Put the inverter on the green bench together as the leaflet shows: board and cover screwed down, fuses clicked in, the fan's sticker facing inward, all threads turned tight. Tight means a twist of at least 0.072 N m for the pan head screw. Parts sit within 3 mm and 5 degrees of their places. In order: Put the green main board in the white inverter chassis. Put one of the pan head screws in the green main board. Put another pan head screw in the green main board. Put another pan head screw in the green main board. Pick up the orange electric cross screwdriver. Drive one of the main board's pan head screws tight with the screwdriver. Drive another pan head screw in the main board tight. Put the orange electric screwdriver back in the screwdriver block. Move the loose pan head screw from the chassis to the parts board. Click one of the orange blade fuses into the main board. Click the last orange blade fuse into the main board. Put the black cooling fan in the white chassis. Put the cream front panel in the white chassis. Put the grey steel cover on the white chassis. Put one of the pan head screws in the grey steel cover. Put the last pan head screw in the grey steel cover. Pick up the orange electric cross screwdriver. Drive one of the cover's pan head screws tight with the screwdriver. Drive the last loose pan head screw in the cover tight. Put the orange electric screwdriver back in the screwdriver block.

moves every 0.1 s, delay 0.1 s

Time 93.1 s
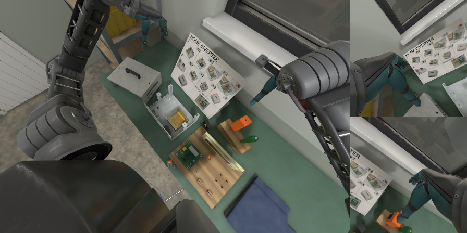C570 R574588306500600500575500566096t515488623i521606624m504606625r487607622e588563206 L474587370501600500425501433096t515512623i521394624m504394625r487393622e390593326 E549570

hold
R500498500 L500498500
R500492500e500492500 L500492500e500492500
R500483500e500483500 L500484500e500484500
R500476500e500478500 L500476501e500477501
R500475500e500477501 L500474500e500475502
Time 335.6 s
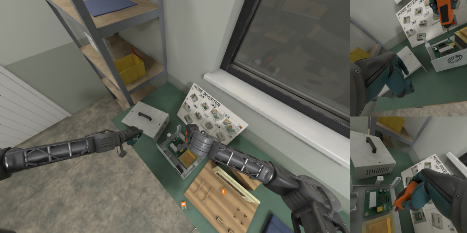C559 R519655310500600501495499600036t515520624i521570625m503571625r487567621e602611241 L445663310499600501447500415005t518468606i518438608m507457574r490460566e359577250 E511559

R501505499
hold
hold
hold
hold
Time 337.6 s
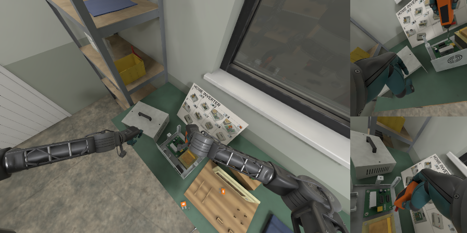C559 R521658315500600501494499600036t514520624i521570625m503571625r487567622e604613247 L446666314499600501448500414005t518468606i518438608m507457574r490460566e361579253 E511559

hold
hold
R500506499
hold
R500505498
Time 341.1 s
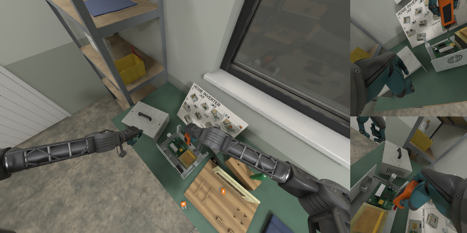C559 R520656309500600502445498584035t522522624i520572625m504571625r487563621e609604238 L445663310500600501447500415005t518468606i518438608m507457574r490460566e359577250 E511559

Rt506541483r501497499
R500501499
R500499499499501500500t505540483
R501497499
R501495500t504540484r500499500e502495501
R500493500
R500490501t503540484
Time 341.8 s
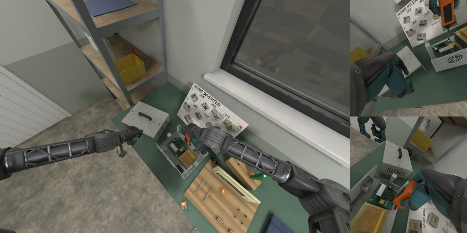C559 R522658314500600501444499583035t521522624i519572625m503571625r487563621e612605244 L446665314499600501448500414005t518468606i518438608m507457574r490460566e361579253 E511559

R500488501t503540484r501500500
R500499501500500500500t500541483i501474491m502487495
hold
R500499501500501500500
Ri500474492r501498499
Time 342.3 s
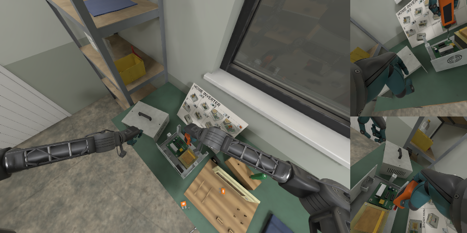C559 R522658314500600501444499583035t520522624i521572625m504571625r487563621e612605244 L446665315499600501448500414005t518468606i518438608m507457574r490460566e361579254 E511559

hold
hold
R500500501500505500500m500486495r500497499
R500501501500510500500
R499502500500512500500
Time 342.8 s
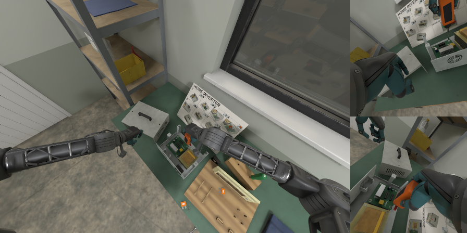C559 R522658314500600502447499585036t519522624i522572626m504572626r487563621e612606244 L446666314499600501448500414005t518468606i518438608m507457574r490460566e361579254 E511559

R499502500500511500500
R500502500500507500500t504541483m500485495r501499500
hold
Rt507541483
Rr500501500
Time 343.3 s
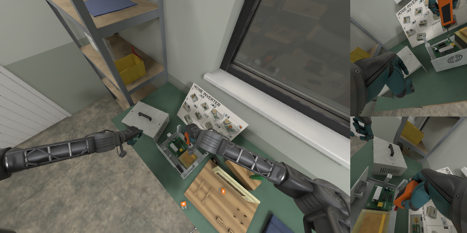C559 R522658315500600502460498592036t518522624i522572626m504573626r488562621e610608244 L446666314499600501448500414005t518468606i518438608m507457574r490460566e361579254 E511559

hold
hold
hold
hold
Ri498473491r500501501
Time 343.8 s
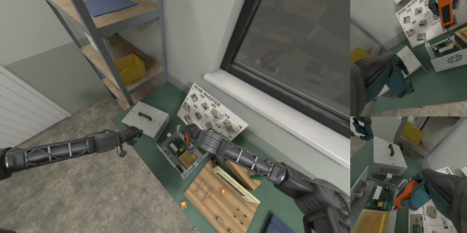C559 R522658315500600502460498592036t520522624i522572626m504572626r488562620e610608244 L446666314499600501448500414005t518468606i518438608m507457574r490460566e361579254 E511559

Rt505540483r500499500
R500499499
R500496499i498473491r500503501
R500494500
R500492501500501500500
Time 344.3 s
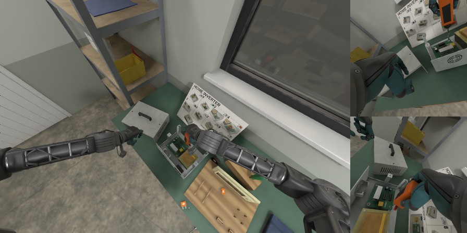C559 R522658314500600501460499592036t519522624i521572626m504572626r487562621e610608244 L446666314499600501448500414005t518468606i518438608m507457574r490460566e361579254 E511559

R500490501
R500487502t507540483r500501500
R500499502t501540484i499474492
hold
hold
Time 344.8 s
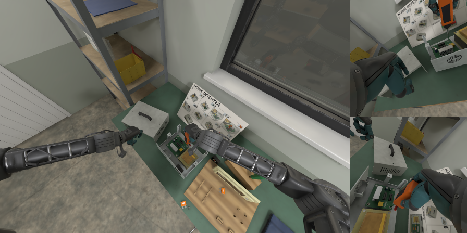C559 R522658314500600502460498592036t518522624i521572626m504572626r487563621e610608244 L446665314499600501448500414005t518468606i518438608m507457574r490460566e361579254 E511559

Rr501499500
hold
hold
R500501500500495500500t503540483i499474491r500501500
R500502500500490500500
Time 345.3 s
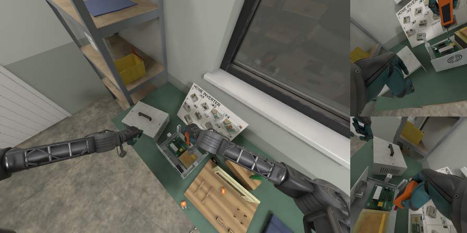C559 R522658314500600502460499592036t518522624i522572626m504573626r488563621e610608244 L446666314499600501448500414005t518468606i518438608m507457574r490460566e361579254 E511559

R501502500500488500500
R501502500500489500500r500499500
hold
R501502499500498500500
R500502499r500501500
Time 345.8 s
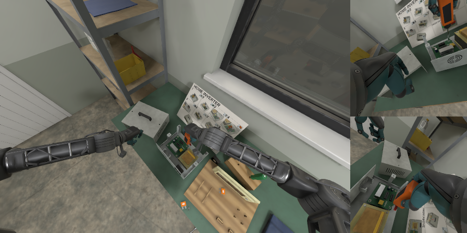C559 R522658314500600502446498584036t519522624i522572626m504572626r487562621e612606244 L446666314500600501448500414005t518468606i518438608m507457574r490460566e361579254 E511559

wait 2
Rt504540484r501498500
hold
Rt506541484
R501501499r500501500
R500498499
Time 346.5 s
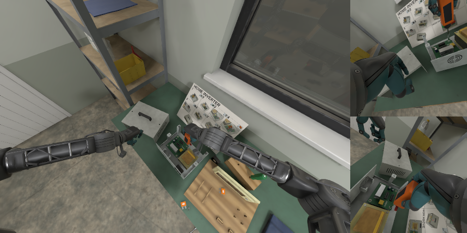C559 R522658314500600502445498583036t517522624i522572626m504573626r487563621e612606244 L446666314499600501448500414005t518468606i518438608m507457574r490460566e361579254 E511559

R500496500
R500494500t507541483r500498499
R500491501
R500489501
R500499501500500500500t503541484r501498499
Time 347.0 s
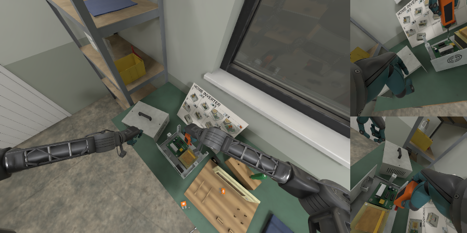C559 R522658314500600501445499583036t517522624i522572626m504573626r487563621e612606243 L446666314499600501448500414005t518468606i518438608m507457574r490460566e361579254 E511559

hold
hold
hold
hold
hold
R500499501500496500500
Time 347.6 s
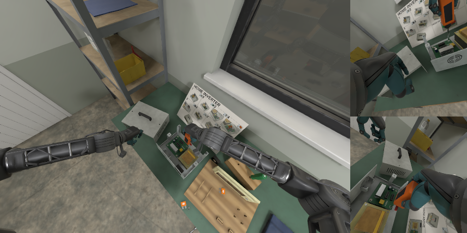C559 R522658314500600501445499583036t516522624i522572626m504573626r487563620e612606243 L446666314499600501448500414005t518468606i518438608m507457574r490460566e361579254 E511559

R500500501500491500500
R501501501500489500500
R501502500500489500500
R501502500500493500500
hold
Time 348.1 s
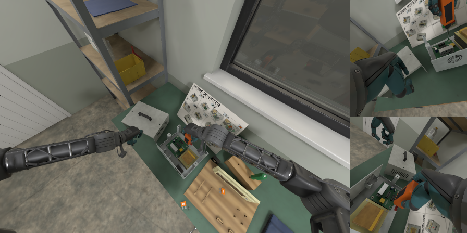C559 R522658314500600501432499573036t517522624i522572626m504573626r487562620e613605244 L446666314499600501448500414005t518468606i518438608m507457574r490460566e361579254 E511559

hold
R500501499
R500500499
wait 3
R500499500
R500498500
R500497500
R500496500
R500496501
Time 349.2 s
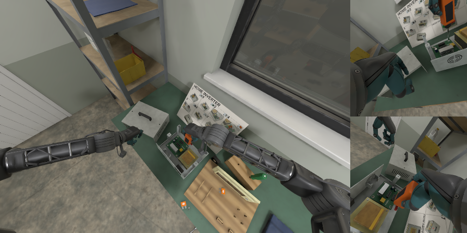C559 R522658314500600501432499573036t517522624i522572626m504573626r487562620e613604244 L446666314499600501448500414005t518468606i518438608m507457574r490460566e361579254 E511559

R500496501
R499496500
R499496500
R500497500
R500497501
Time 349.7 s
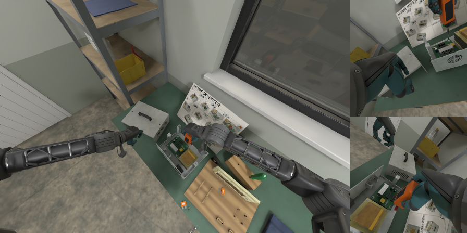C559 R522656314500600501432499573036t517522624i522572626m504573626r487562620e613604244 L446666314499600501448500414005t518468606i518438608m507457574r490460566e361579254 E511559

R501497500
R500496500t504541483r500498500
R500496500
R500497501
R500497501r500502501
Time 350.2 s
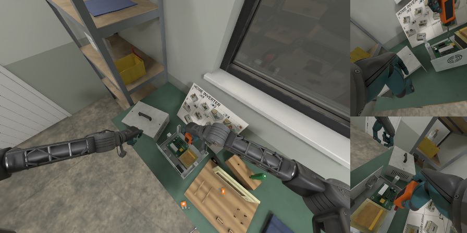C559 R522655314499600501432499573036t517522624i522572626m504573626r487562621e613603244 L446666314499600501448500414005t518468606i518438608m507457574r490460566e361579254 E511559

hold
R500499500
hold
hold
R501499498501495500500
R502499496501491501500
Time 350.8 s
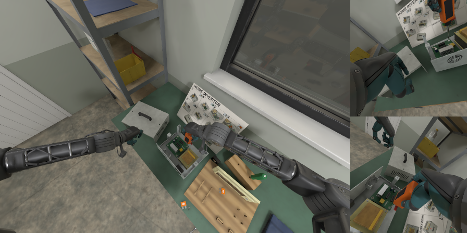C559 R522655314500600501432499573036t517522624i522572626m504573626r487563621e614603244 L446666314499600501448500414005t518468606i518438608m507457574r490460566e361579254 E511559

R502500494502486501500
R503500493503483501500
R503500493503482501500
R503500493502482501500
R503501492502481501500
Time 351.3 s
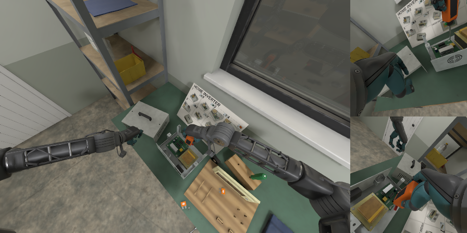C559 R523655311497600505415495553036t517522624i522572626m504573626r487563621e616601242 L446666314500600501448500414005t518468606i518438608m507457574r490460566e361579254 E511559

R502501492503481501500
R502500492503481501500
R503500492502482501500e501498500
R503500494502485501500e501498500
R502500496502489500500e500499501
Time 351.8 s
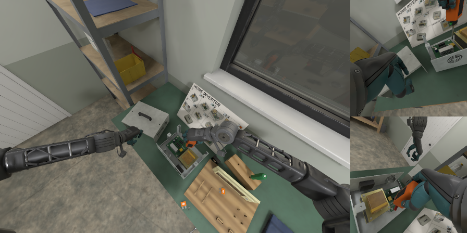C559 R524656307493599508403492521036t517522624i522572626m504573626r487563621e618601241 L446666314499600501448500414005t518468606i518438608m507457574r490460566e361579254 E511559

R501500497501494500500
R500499499
hold
hold
R500500500
R500503500
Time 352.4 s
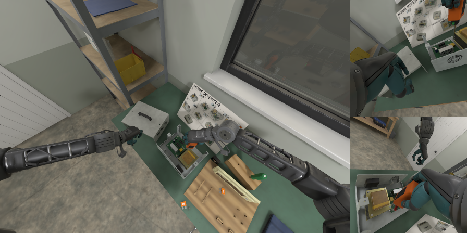C559 R525656306492599509401491510036t517522624i522572626m504573626r487563621e618600241 L446665314499600501448500414005t518468606i518438608m507457574r490460566e361579253 E511559

R500505500
R499505501
R499504501
R500504500
R500504500
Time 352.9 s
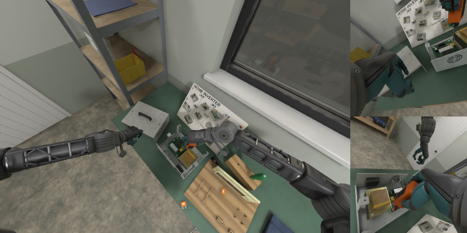C559 R525658306492599509401491510036t517522624i522572626m504573626r487563621e617601241 L446665314499600501448500414005t518468606i518438608m507457574r490460566e361579253 E511559

R500504501
R499504501
R500505501
R500505500
R500504500
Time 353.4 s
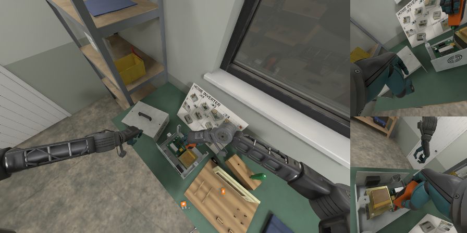C559 R525661306492599509401491511036t517522624i522572626m504573626r487563621e616603241 L446666314499600501448500414005t518468606i518438608m507457574r490460566e361579253 E511559

R500503500
R500499500
hold
hold
hold
hold
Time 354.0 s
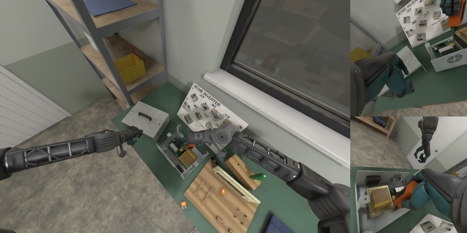C559 R524662306492599509401491511036t517522624i522572626m504573626r487563621e616603241 L446666314499600501448500414005t518468606i518438608m507457574r490460566e361579254 E511559

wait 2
R501499501
R501498502500499500500
R501498503
R501498503
R502498503
R502498502
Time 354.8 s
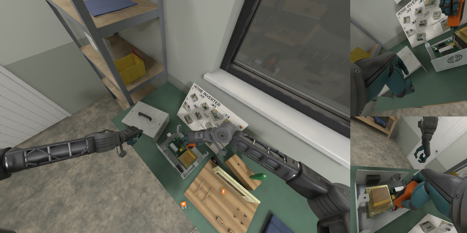C559 R525662307492599509401491510036t517522624i522572626m504573626r487563621e616603241 L446665314499600501448500414005t518468606i518438608m507457574r490460566e361579253 E511559

R502499502
R503499502
R503499503
R503499503
R502499502
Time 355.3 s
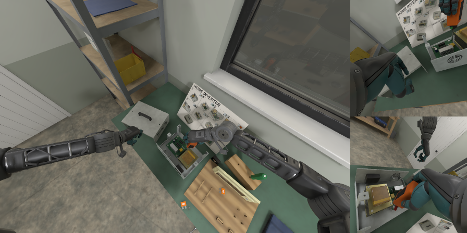C559 R526662308492599509401491510036t517522624i522572626m504573626r487563621e616603241 L446666314499600501448500414005t518468606i518438608m507457574r490460566e361579253 E511559

R502499502
R502499502t503540483i498475492m500486495r500500499
R502499502
R502499502
R501499501t503540484r501496499
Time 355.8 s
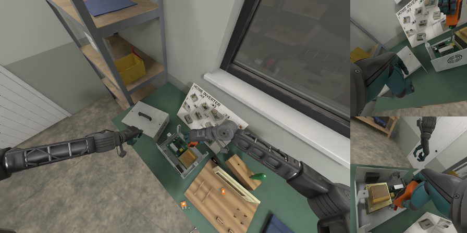C559 R527662309492599509401491510036t517522624i521572626m504573626r487563620e616603241 L446666314499600501448500414005t518468606i518438608m507457574r490460566e361579254 E511559

hold
hold
R501499501i499474492r500501500
R502499502
R503499502
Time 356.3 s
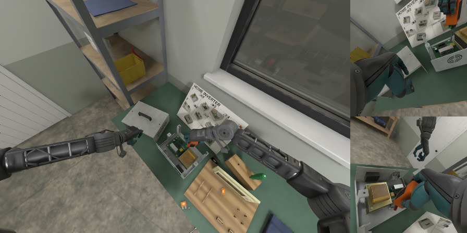C559 R528662309492599509401491510036t517522624i521572626m504573626r487562620e616603241 L446666314499600501448500414005t518468606i518438608m507457574r490460566e361579254 E511559

R503498502t502540484r501498499
R502497501
R501495501
R500494500
R499494500
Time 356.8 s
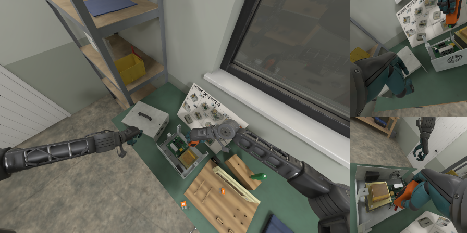C559 R529661310492599509401491510036t517522624i522572626m504573626r487562620e616603241 L446666314499600501448500414005t518468606i518438608m507457574r490460566e361579254 E511559

R499495500
hold
hold
hold
hold
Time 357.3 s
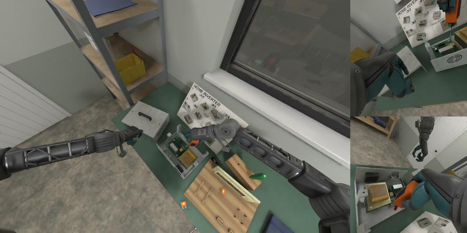C559 R528659310492599509401491510036t517522624i522572626m504573626r487562620e616602241 L446665314499600501448500414005t518468606i518438608m507457574r490460566e361579254 E511559

R500502500
R501504501
R500505500
R500504500
R500502499
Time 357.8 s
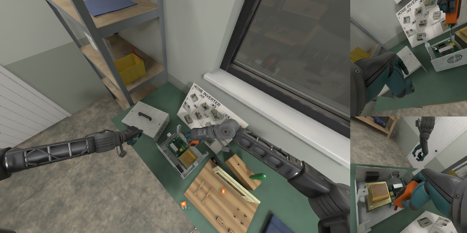C559 R529661310492599509401491510036t517522624i522572626m504573626r487562620e616603241 L446666314499600501448500414005t518468606i518438608m507457574r490460566e361579254 E511559

R501501499
R501500499t501540484r500498500
R501499499
hold
Rr500501500
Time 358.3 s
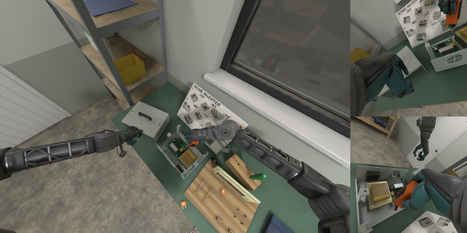C559 R529662309492599509401491510036t517522624i522572626m504573626r487562621e616603240 L446666314499600501448500414005t518468606i518438608m507457574r490460566e361579254 E511559

hold
hold
Rm501485495r501497499
R500499499
R500498498
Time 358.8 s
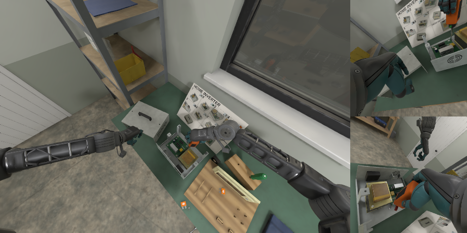C559 R529662309492599509401491510036t516522624i522572626m504573626r487563620e617603240 L446666314499600501448500414005t518468606i518438608m507457574r490460566e361579254 E511559

R501497499
R501496500
R500495500
R500495500
R500495500
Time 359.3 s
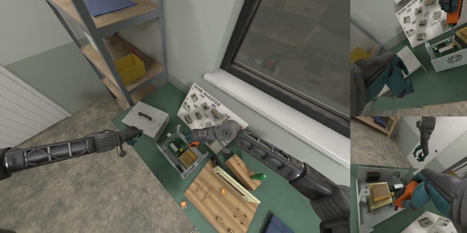C559 R529660309492599509401491510036t516522624i522572626m504573626r487562620e617603240 L446666314499600501448500414005t518468606i518438608m507457574r490460566e361579253 E511559

hold
hold
hold
R501499501
R503499501
R503499502
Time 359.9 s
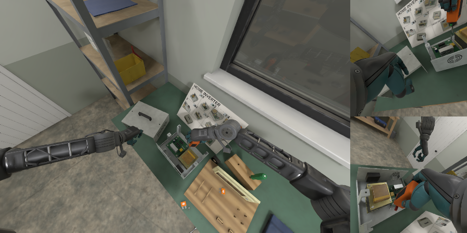C559 R529660309492599509401491510036t516522624i522572626m504573626r487562620e617602240 L446666314499600501448500414005t518468606i518438608m507457574r490460566e361579254 E511559

R503499502
R503498503
R504499503
R504499503
R503499502
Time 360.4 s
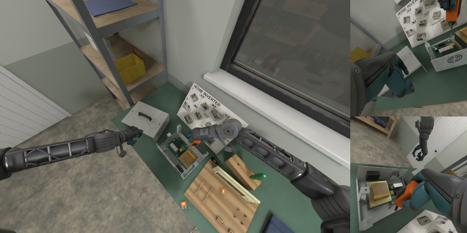C559 R531660310492599509401491510036t516522624i522572626m504573626r487562620e617602240 L446666314499600501448500414005t518468606i518438608m507457574r490460566e361579253 E511559

R502498502
R502496502
R501492501
R499490500
R499493500t504540484r500498500
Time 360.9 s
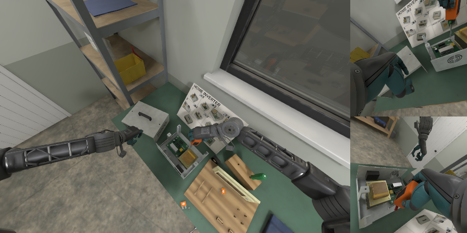C559 R532658311492599509401491510036t516522624i522572626m504573626r487562620e618602240 L446666314499600501448500414005t518468606i518438608m507457574r490460566e361579254 E511559

hold
hold
Rr500502500
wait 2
R500494500500504500500r501497499
R500489500500509500500
